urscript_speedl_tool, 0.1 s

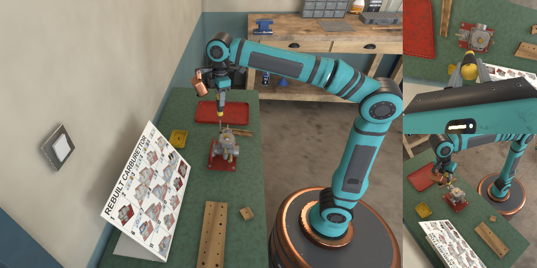R 52 575 848, 1 100 0, 29 0 -96, 31. Camera 871, -3 66 75, 100 4 0

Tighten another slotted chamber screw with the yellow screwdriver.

speedl(in_tool([0.000, 0.000, 0.000, 0.00, 0.00, 0.00]), a=5)
rq_move(205)
